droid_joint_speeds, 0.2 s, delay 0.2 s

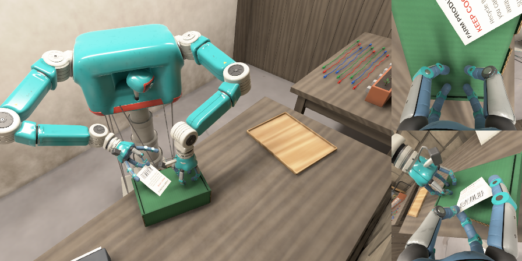R joints 73 48 -99 125 164 41 97, 426 -15 916, 56 73 -39, -22 -32 -92, 0, tips 0 -2 121, 74 0 122, 0 8 121, -75 0 123. L joints 85 37 -88 86 -90 73 -61, 492 119 871, 2 -1 -100, -60 -80 0, 38, tips 0 27 123, 26 0 123, 0 -25 123, -26 0 123. Torso joints 439. Base. Camera 1105 -14 1676, -71 20 -67, 29 96 -2

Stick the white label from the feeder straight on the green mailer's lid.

[-0.29, 0.01, 0.18, 0.03, -0.41, 0.10, 0.07, 1.00, 0.000, 0.000, 0.000, 0.000, 0.000, 0.000, 0.000, 0.000, 0.000, 0.000, 0.000, 0.000, 0.09, 0.09, 0.07, 0.10, 0.09, 0.08, -0.07, 0.64, 0.000, 0.000, 0.000, 0.007, 0.000, 0.001, 0.000, -0.005, 0.000, 0.000, 0.000, 0.000, 0.000, 0.000, 0.000, 0.00]
